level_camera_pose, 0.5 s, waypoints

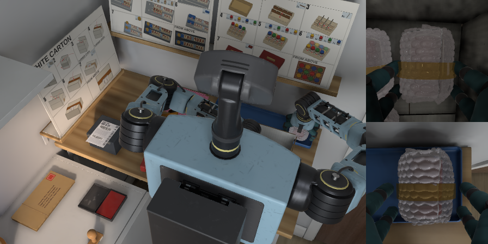R 442 1088 955, 14 94 31, 90 0 -43, 85, tips 19 -51 131, 19 50 132, -19 50 131, -19 -50 131. L 229 1077 712, 18 97 -16, -39 -7 -92, 60, tips 18 38 130, 19 -39 131, -19 -41 131, -19 39 131. Base. Camera 1993, -1 74 68, 100 1 0
R611772489514594531590500457085t500500500i500500500m500500500r500500500 L557769428518597484461493408060t500500500i500500500m500500500r500500500 B500500500

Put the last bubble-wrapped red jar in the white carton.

R611772489514594531591500458050t500521500i500483500m500482500r500518500 L557769428518597484461493408068t500505500i500495500m500495500r500505500
